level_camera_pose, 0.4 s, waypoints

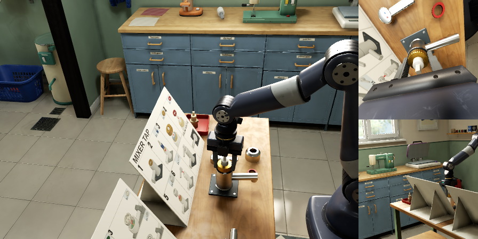R 109 747 780, 0 100 -1, 95 0 -32, 49. Camera 1649, -3 58 82, 100 6 0
R527687445500600499595500468049

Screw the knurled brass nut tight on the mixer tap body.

R527687445502600500535499406039
